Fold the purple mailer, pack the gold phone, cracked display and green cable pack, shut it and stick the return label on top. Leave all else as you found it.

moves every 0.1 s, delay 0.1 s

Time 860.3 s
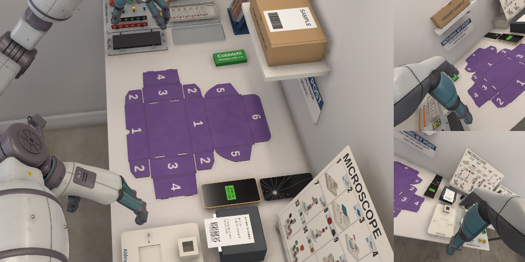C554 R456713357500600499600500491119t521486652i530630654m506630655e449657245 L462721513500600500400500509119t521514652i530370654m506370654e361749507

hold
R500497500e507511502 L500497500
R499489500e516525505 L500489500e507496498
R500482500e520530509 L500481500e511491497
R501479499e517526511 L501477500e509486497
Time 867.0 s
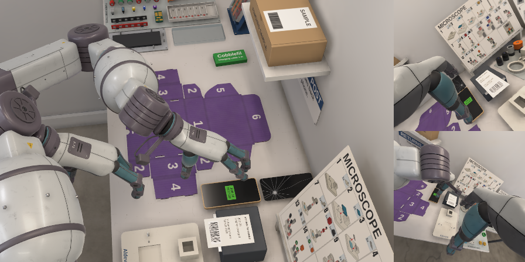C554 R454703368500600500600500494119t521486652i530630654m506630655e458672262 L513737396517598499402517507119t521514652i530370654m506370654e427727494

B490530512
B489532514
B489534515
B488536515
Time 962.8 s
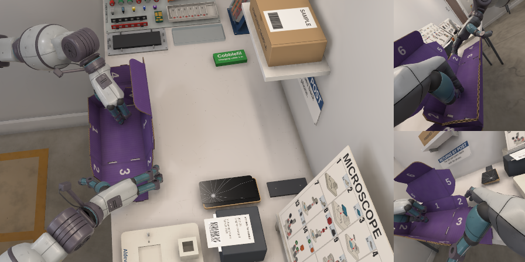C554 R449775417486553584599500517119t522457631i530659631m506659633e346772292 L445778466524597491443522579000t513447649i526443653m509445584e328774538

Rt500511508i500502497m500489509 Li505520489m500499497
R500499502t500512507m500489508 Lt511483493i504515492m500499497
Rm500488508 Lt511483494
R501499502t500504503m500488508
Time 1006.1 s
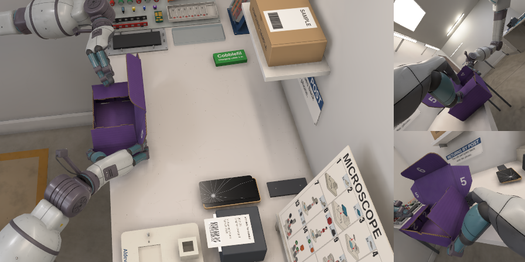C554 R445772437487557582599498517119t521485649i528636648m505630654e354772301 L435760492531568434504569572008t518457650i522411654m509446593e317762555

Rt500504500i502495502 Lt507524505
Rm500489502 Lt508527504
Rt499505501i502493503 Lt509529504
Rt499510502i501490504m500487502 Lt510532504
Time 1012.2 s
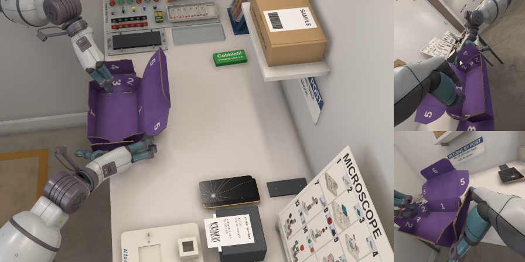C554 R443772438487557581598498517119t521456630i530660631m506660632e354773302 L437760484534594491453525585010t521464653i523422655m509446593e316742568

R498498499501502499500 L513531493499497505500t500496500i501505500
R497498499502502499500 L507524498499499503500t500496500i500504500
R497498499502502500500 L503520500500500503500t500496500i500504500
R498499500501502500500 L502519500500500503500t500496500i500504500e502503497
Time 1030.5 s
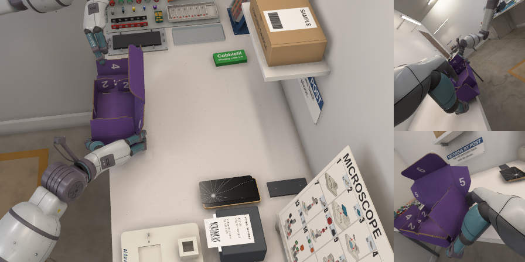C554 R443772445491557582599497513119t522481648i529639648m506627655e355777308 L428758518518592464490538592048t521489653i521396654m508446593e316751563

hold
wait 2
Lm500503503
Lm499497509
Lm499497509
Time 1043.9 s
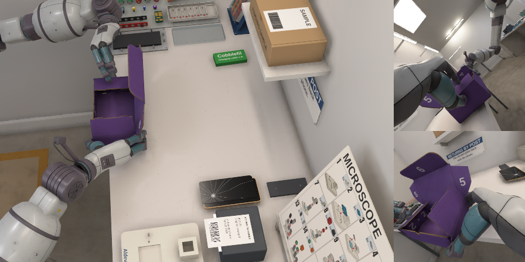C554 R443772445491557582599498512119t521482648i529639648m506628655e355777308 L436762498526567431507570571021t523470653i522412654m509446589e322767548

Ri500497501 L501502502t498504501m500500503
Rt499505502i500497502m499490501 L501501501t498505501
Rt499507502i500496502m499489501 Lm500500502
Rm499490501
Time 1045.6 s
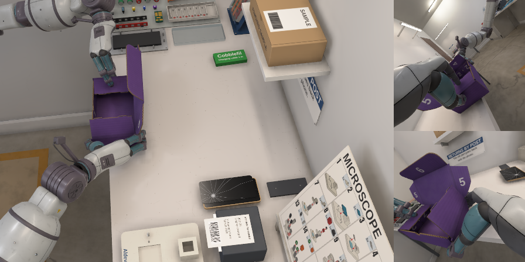C554 R443772445491557582599497513119t520483649i529638648m506628655e355777308 L436764498525589461495541591018t522469653i523414654m509446589e321757556

Rt501504501m500490501 L504515495517496503500t500497500i500506500m500500499
Rt500504500i500496501m500491500 L504514496511497503500t500496500
Rt500503500i500497501m499492500 L501504499505499501500t500498500i500503500
Rt500502500i500498500
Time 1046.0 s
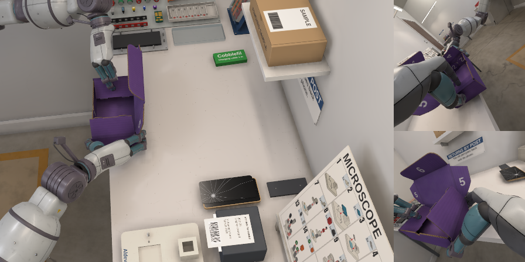C554 R443772445491557582599497513119t521482649i529638648m507628655e355777308 L437767497523595481489522597015t522467653i523417654m509446588e324752558

Rt500504501i500498501m499491501
Ri500497501m500490501
Rt500506501 L501504499504499501500m500500499
L501506498509498502500
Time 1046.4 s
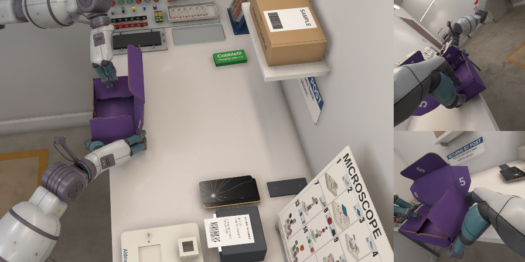C554 R443772445491557582599497513119t521482648i529637648m506628654e355777308 L437767497523596482489521597015t521467653i523417654m509446588e324752558

L502507497511498503500m500500498
Rt500506502i500497502 L502507497512498503500
Rm499489501 L502507497512497502500
L502508497513497502500m500499499
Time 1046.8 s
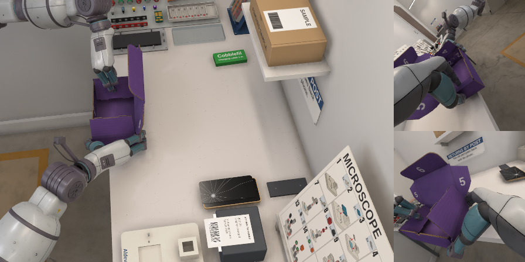C554 R443772445491557582599497513119t521483648i529637648m506628654e355777309 L437769496520598496486507599013t522466652i523419654m509446586e327749558

Rt499505501m499490501 L502509497513497503500m500499498
Rt499503501i501497501m500492501 L502508497513498503500
Rt499502500 L501508498514498502500
Rt500501500i501498501m500493501 L501507498513498502500m500500499
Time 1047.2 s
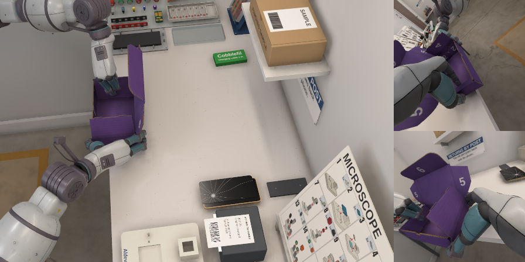C554 R443772445491557582599497513119t521482649i529638648m506628655e355777308 L437771496516598515483488598014t522466652i523419654m509445585e332746556

L501505499508498502500t500497500i500503500
Rm499492501 Lm500500499
Rt500503501 L500502501501500500500t500496500i500503500m500500498
hold
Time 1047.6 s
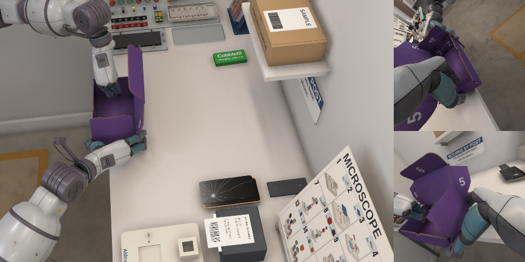C554 R443772445491557582599497513119t521481648i529638648m507627655e355777309 L438773496514595527481475595013t522465653i523420654m509445584e335744555

L501502500t500499500i500501500m500500499
Rt500502500m500495500 Lt500497499i500503499m500500502
Rt500501500i500499500m500498500 Lt501492498i501507498
Rt500499500i500501500m500501500 L500502501t501490497i501508498m500500503
Ri500501499 Lt501489497i501509498
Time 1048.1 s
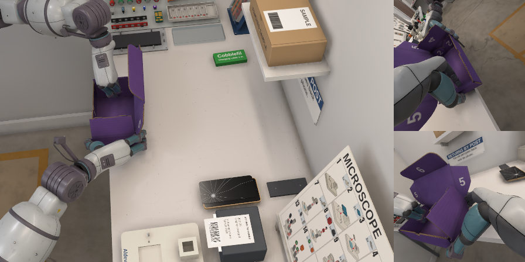C554 R443772445491557582599497513119t522481648i529638648m507628655e355777309 L438773496514595528481475595012t522465653i523421654m509445584e335744555

Rt500499499i500501499m500501500 Li501509498
Rt500499499i500501499m500501500 Lt501490498i501509498
Rt501497498i500504498m500503499 Lt501489498i501508498
Rt504495498i500505497m500504499 Lt501488498i501509498m500500499
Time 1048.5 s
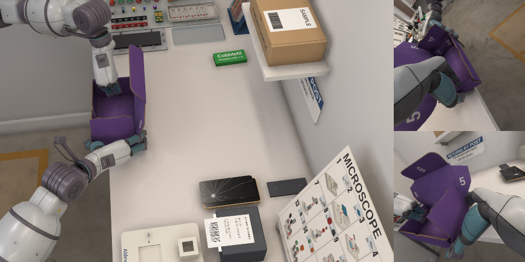C554 R443773445491557582599498513119t521479647i529640647m507630654e355777308 L438773496514595528481475595007t522462652i524424653m509445585e335744555

Rt504496498i500504497m500503499 Lt501487497i501510497
Rt503497498i500503497 Lt502485496i502512496
Rt499499498i500501499 Lt502484496i502514496m500500499
Rt495500499 L500501500t502484495
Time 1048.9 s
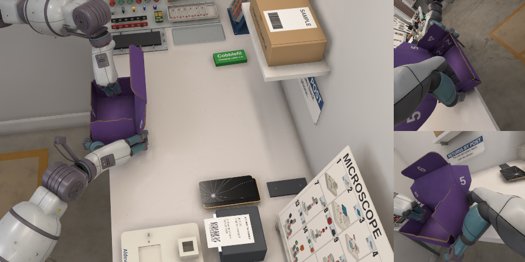C554 R443773445490557582599498513119t525474644i529645644m507633653e355777308 L438773496514595528481475595006t522461652i524425654m509445584e335744555

Rt496501500i500499501m500499500 L500501501t502483495i503515495m500500499
Rt496502501 L500501501t502481494i503517494m500500499
hold
Rt500501501 Lt502480494i503519494m500500499
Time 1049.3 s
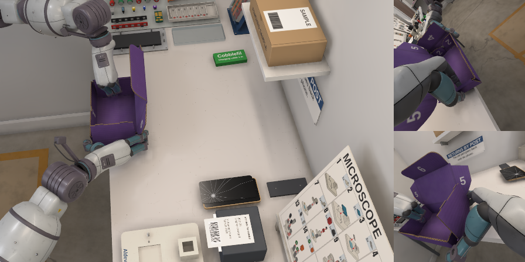C554 R443772445490557582599498513119t520474644i529645644m507633653e355777308 L438773496514595528481475595005t522460652i524425654m509445583e335744555

Rt501501501 Lt502479493i503520493m500500499
L500500501496501500500
Rt500501501 L499499502493502500500t502477492i503521492m500500499
Rt499501500i501499501 L499498503491502499500
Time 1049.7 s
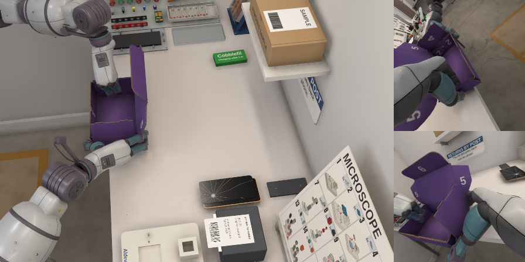C554 R443773445490557582599498513119t520475645i529644644m507633653e355777308 L438773496514596526481477596001t522457652i524428653m509445582e334744555

L499497502491501499500t502480493i503519492m500500498
Lt503479493i504520492
Rt499500500 L500499501t503478492i504522491
L501500500500501500500t503477491i505523490m500499499
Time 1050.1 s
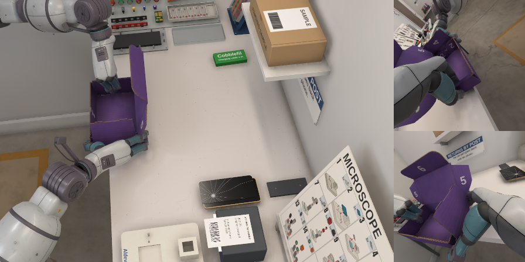C554 R443772445491557582599498513119t519476645i529644645m507633653e355777308 L437772497515598515482488598000t522454651i525429653m509445581e331746556

Lt502477491i504526489
L500499499500500500500
Rt499500500i500499500 Lt498475490i495526488m500500499
Rt498500500
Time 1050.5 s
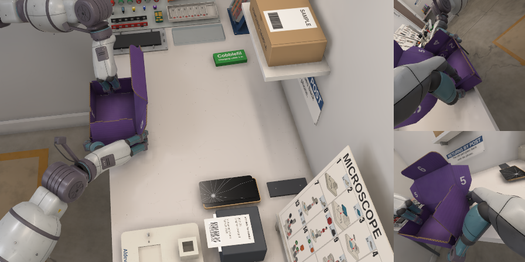C554 R443773445491557582599498513119t517476645i530644645m507632653e355777308 L437772497516598514483489598000t523454651i528430654m509444580e331746556

Rt498501500 L500500500499501500500t505477491i504522490
L500501501495501499500t505484495i503516494m500500499e495501503
Rt500502500 L500502502490502499500t504489497i501511496
L500504503490502499500t502492498i499508497
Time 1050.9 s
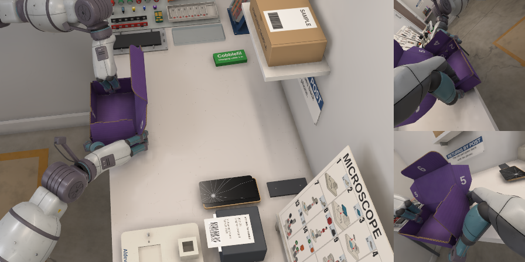C554 R443773445491557582599498513119t516476645i529643645m507633653e355777308 L437772497516598511483492598000t523454652i527430654m509444579e330746557

L500507502492502499500t503494499i500506498
Rt500501501 L500510501495501499500t503496499i500504499
L500512500t503497499i500503499
Rt500501501 L501510500t502497499i500502499
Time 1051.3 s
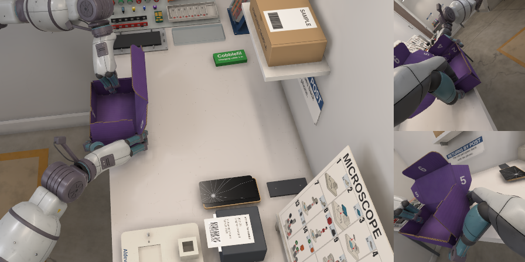C554 R443772445491557582599498513119t516478645i529643645m507633653e355777308 L437774497518598499486504599000t523455652i525430654m509444578e327749557

Rt500501500i501500500 Lt501497499i500501499m500500501
Lt501498500m500500502
Lm500501503
Li500500501m500501504
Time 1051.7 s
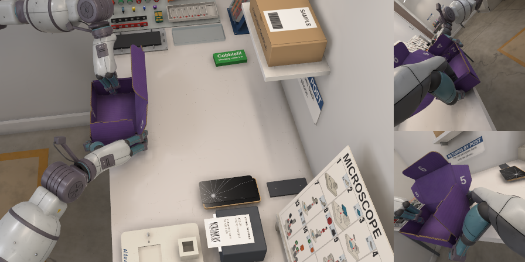C554 R443772445491557582599498513119t516479645i530644645m507633653e355777308 L437774497519598498486504599000t523456652i524429653m509444577e327750557

hold
Li500501500m500500504
Rt504504503i500497501m499498500 Lt500497499i500503499
Rt505514506i500490504m499493501 Lm500500504
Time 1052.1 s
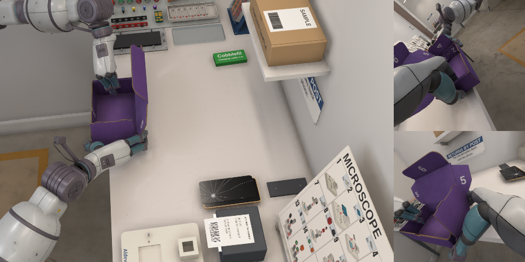C554 R443772445491557582599498513119t515479645i530644645m507633653e355777308 L437774497519598498486504599000t523456653i524429654m509445578e327750557

Rt505525507i500484505m500489501
Rt503527506i500484505m500487501
Rt502526505i499486505m500487502
Rt501524505m500487502 Li500502500
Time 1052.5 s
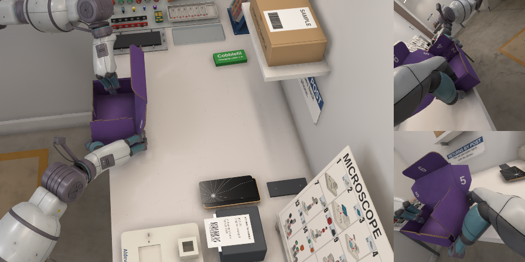C554 R443772445490557582599498513119t518484648i530636647m506631653e355777308 L437774497519598498486505599000t523456653i524429654m509445579e327750557

hold
Rt501523504
L500508500
L501512500
Rt500522504m501486502 L501517500
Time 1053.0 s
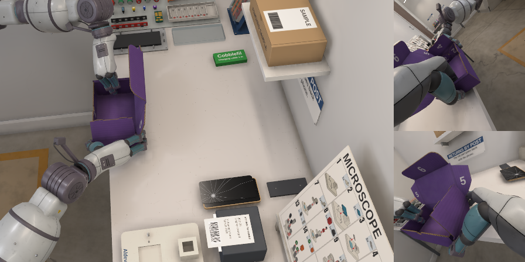C554 R443772445490557582599498514119t518486649i530638647m506631654e355776308 L437774497519598498486505599000t523456653i524429655m509445579e327750557

L501521500t499496499
L500524500
Rt499521503 L500524501i500502499
hold
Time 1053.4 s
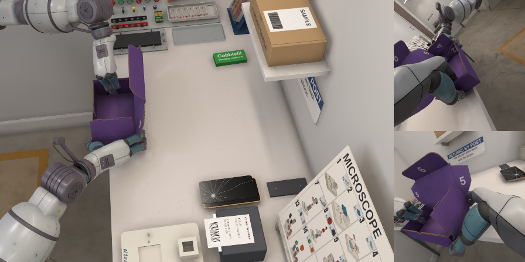C554 R443772445490557582599498514119t518486649i530638647m506631654e355776308 L437775497520598498486505599000t523457653i524430654m509444576e327750557

Rt498520503i499487504
hold
Rt498518503m502486501
hold
Rt498513502i499492503m501490501 L500521501501500502500t499494499i500503499m500501507
Rt499504501i500498501m500497501 L500511500504499502500t500488497i501509497
Rt500499500i499500500m499500500 L500502500507499502500t501482494i503515494m500501506
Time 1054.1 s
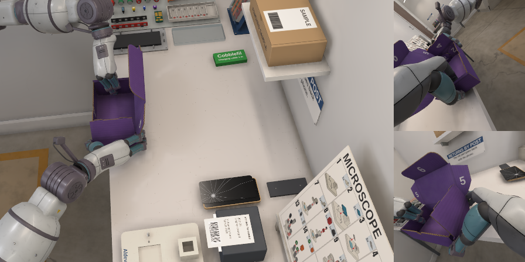C554 R443772445490557582599498513119t517486649i531638646m507631654e355776308 L437775497519598499485504599000t522457653i525430654m509444576e327750557

Ri499500500m499500500 L500501500m500500503
R501500498t500499499m500500499 Lt501482494
R501495486t501500499i500500499m500501499 Lm500500501
R501490473t500497498i500502497m500503498
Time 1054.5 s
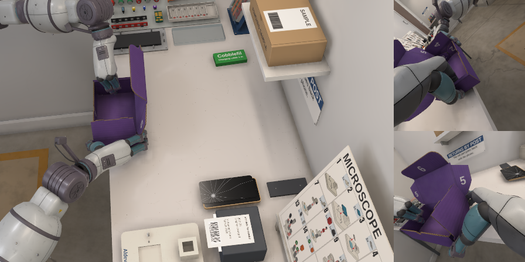C554 R443773445490557581599498514119t517484649i530640645m506633654e355776308 L437775497518598505485498599000t522455653i525431654m509444578e328749557

R502487465500500499500t502491495i500510492m500509494 L500501499
R502486462498499498500t505488494i500511493m500511492e494479467
R502482458496496495500t502491496i500508496m500510493e495471463
R502477454494493491500t502496498i500503500e494465460
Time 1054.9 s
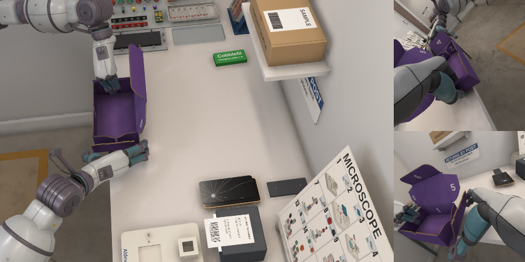C554 R444768431491558581599497514119t519476644i530648639m506640648e352770297 L437775497518598505485498599000t522455653i525431654m509444579e328749557

R502474454491491486500i500500502e493462461
R500475459489488483500t501499500i500498502
R498478471488486480500i500498502
R496483481486484478500i500497502
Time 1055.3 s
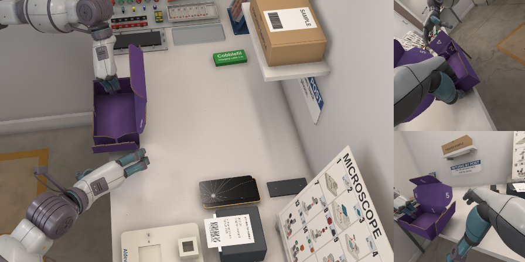C554 R444758412494569572594480528119t521471642i530650640m506646644e350755281 L437775497518598505485497599000t522455653i525431654m509444579e328749557

R495485488485483478500i500497502
R495486490485483479500i500497502
R495487490484482480500i500497502
R495488491485483482500
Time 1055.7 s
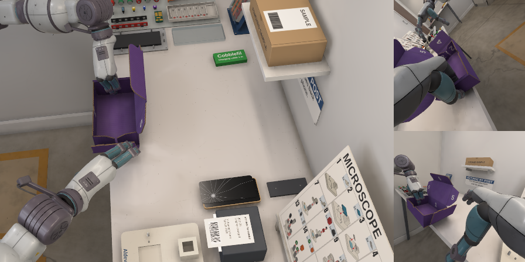C554 R443752405503583555574461555119t521470642i530647642m506646644e350746276 L437775497518598505485497599000t522455653i525431654m509444579e328749557

R497493495490490489500
hold
hold
hold
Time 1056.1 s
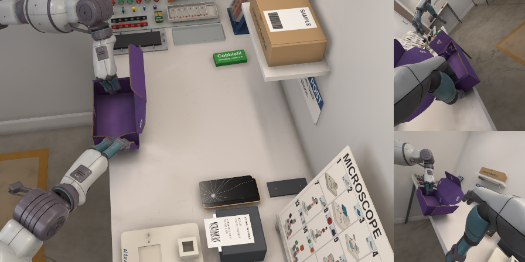C554 R442749402511589543557458571119t521471643i530645643m506646644e352742275 L437775497518598505485497599000t522455653i525431654m509444579e328749557

hold
R500499500
R499498500
hold
R499500500
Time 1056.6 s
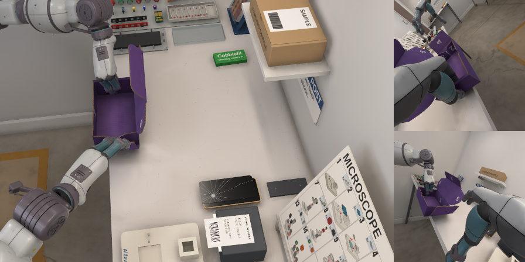C554 R441748402511589544557459571119t521471643i530645643m506646644e352742275 L437775497518598505485497599000t522455653i525431654m509444579e328749557

hold
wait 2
Rt501501501i499499502m499495501
Rt500505504i496495505m499471502 Lt502482494i502514495m499500500
Rt501510507i494487508m500426483
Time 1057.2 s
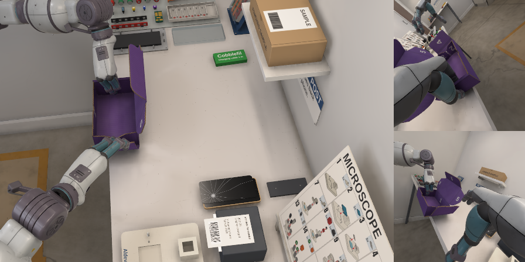C554 R441748402511589544557459571119t521471643i530645644m506645645e351742274 L437775497518598505485497599000t522455653i525431654m509444579e328749557

Rt501513508i493484508m502420460
Rt501511506i495489505m503444452
Rt500507503m502477464
Rm501493484
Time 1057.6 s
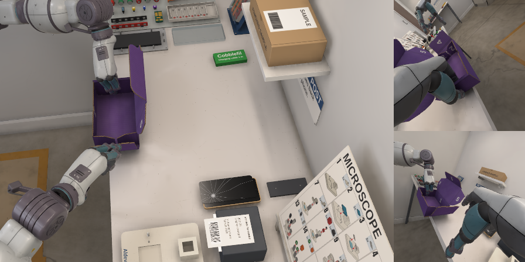C554 R441748402511589544557459571093t522483651i522631652m507561611e351742274 L437775497518598505485497599000t523455653i525431654m508444578e328749557

Rm501497493
R500500500500499500500t500502501i500499501
R501500499503492495500t500505501i500496501
R502501498506484489500t500508502i500493502
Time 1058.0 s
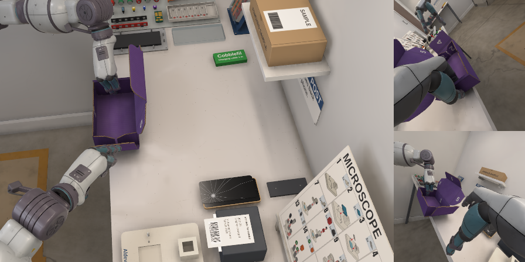C554 R441748402511589544557459571085t522486652i522629653m509555594e351742275 L437775497517598505485497599000t523455653i525431654m508444578e328749557

R503503498507479486500t499511501i499491501
R503503499507478484500t499512501i499489501
R503504505508477483500i500489500
R504506512509478483500i500490500
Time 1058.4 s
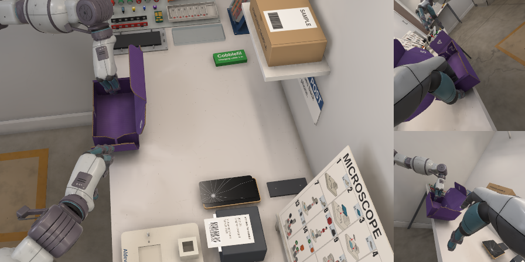C554 R442748402514582555526443578069t521497654i521618655m509554593e350750278 L437775497517598505485497599000t523455653i525431654m508444578e328749557

R504508523510478484500t500501498i500490500
R503510532511479484500t500504499i500489500
R501508528509485489500t500508499i500489500
R500504514504493495500t500510500i500489500
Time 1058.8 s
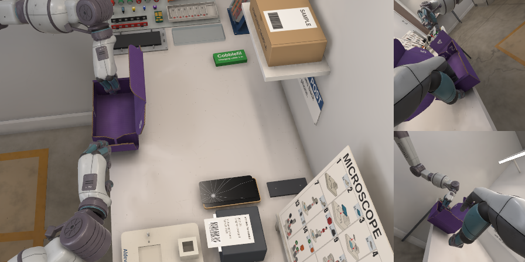C554 R443750411513569571486430570056t521504654i521605655m509554593e355765295 L437775497517598505485497599000t523455653i525431654m508444578e328749557

Rt500511500i501489500
Rt500511500i500495500
Rt500510500i501495500
Rt500510500i500496500
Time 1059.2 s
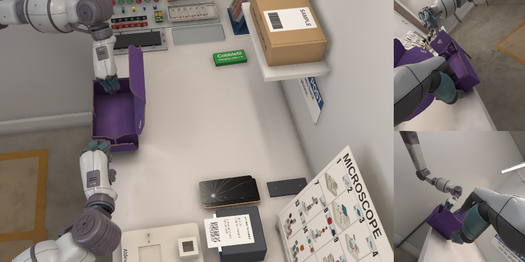C554 R443751414512566574479428567037t521516653i522593655m509554593e357768300 L437775497517598505485497599000t523455653i525431654m508443578e328749557

Rt500499500i500497500
Rt501508499i502488498m500500498
Rt500501500i500499500m499500500
Rt500505500
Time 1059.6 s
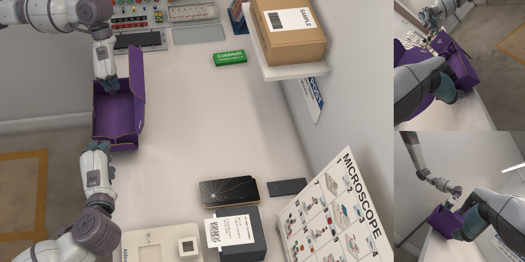C554 R443751414512566574479429567029t521522653i522588654m509554593e357768300 L437775497517598505485497599000t523455653i525431654m508443578e328749557

Rt500505500i500498500m499500500
Rt500502500i500502500m501500500
Rm501500500
hold
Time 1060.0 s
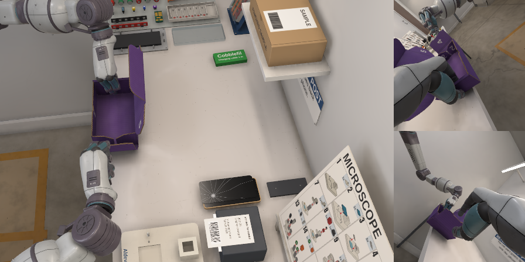C554 R443751414512566574479429567021t522529653i523585654m508554592e357768300 L437775497517598505485497599000t523455653i525431654m508443578e328749557

hold
hold
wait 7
R498522502500501500500e493506499
R496541504e487514501
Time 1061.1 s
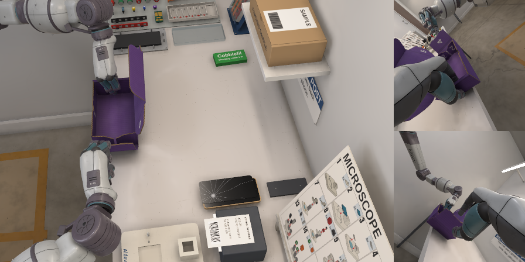C554 R443751414512566574479429567023t522528653i523589654m509554593e357768300 L437775497517598505485497599000t523455653i525431654m508443578e328749557

R496540513500501500500
R497524522
R497511528499500499500
R497503529499499499500
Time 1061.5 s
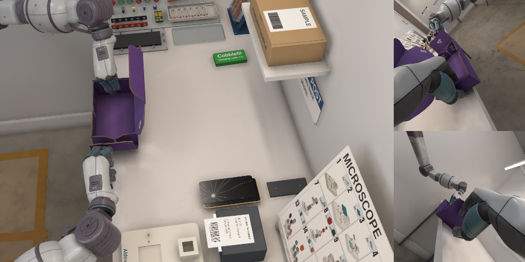C554 R441765421513566574480428567023t522528653i523589654m509554593e354774303 L437775497517598505485497599000t523455653i525431654m508443578e328749557

R497497526
R498495522500499500500i499500500e510498510
R499494519
R499494516
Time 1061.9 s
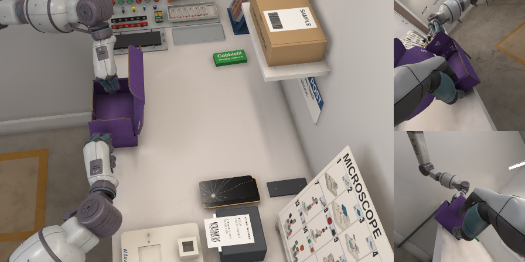C554 R440764431512566574478429567023t522528653i522588654m509554593e357775308 L437775497517598505485497599000t523455653i525431654m508444578e328749557

R499497510
Ri499502501
hold
hold
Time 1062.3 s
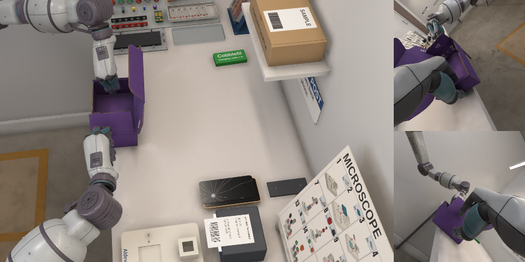C554 R440763435512566574478429567023t522528653i522588655m509554593e359775311 L437775497517598505485498599000t523455653i525431654m508444578e328749557

Lt503482494
R500500502
R500498508499499500500
R500496515499498501500
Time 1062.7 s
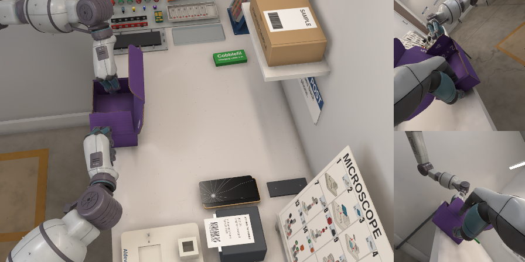C554 R440763435512566574478429567023t522528653i522588655m509554593e359775311 L437775497517598505485497599000t523455653i525431654m508444578e328749557

R500495518
R500497516499499501500
R501498509i500502499
R501500503
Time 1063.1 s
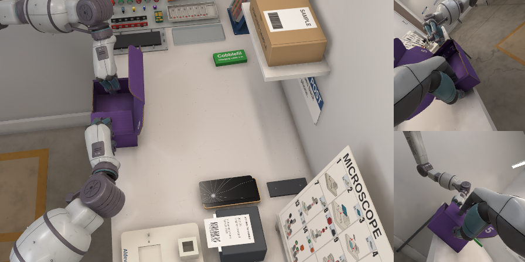C554 R440761442509567574477429567024t522528653i522589655m509554593e362774315 L437775497517598505485497599000t523456653i525431654m508443578e328749557

hold
hold
R500501502496502500500t500502500
R500501503491503500500t500505500i500497500
